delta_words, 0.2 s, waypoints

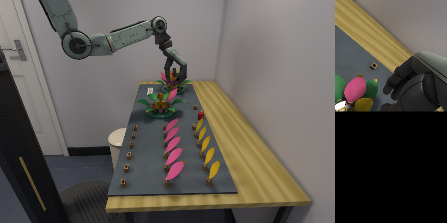R 26 312 916, -21 98 -8, 98 21 4, 17, tips 19 38 149, 31 74 150, 8 74 150, -13 49 79. Base. Camera 509, 0 47 88, 100 0 0

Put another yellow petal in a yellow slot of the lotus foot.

R right 48 down 25 near 70 tipaway 0 close 1t500500500i500500500m500500500r500500500 B500500500
